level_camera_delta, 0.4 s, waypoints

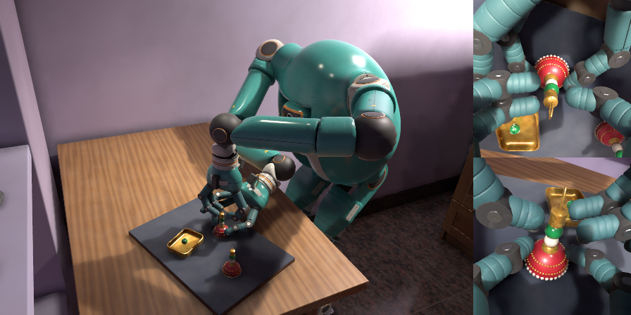R -13 626 770, -68 33 -66, -73 -22 65, 46, tips 0 -25 145, 12 57 147, -12 19 147. L -10 600 772, 0 100 0, 84 0 -55, 19, tips 0 19 130, 12 -17 131, -12 -18 131. Base. Camera 663, 2 49 87, 100 -4 0

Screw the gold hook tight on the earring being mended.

R500501500500500500485t500503499i500500500m500495498 L500501500500500500487t500494500i500507500m500507499
